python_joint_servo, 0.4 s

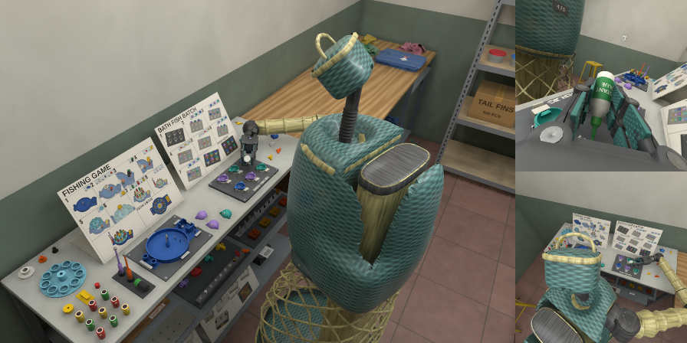R joints 59 47 104 97 -26 -85 85, 578 -73 78, -70 71 -8, 71 70 0, 29. Torso joints 623. Camera -512 903 1137, 57 -55 -61, -67 -74 3
arm.servo_j([1.034, 0.814, 1.816, 1.701, -0.455, -1.479, 1.477])
arm.gripper.move(0.029)
torso.move(0.623)

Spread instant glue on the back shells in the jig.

arm.servo_j([1.031, 0.811, 1.810, 1.694, -0.458, -1.479, 1.467])
arm.gripper.move(0.000)
torso.move(0.622)
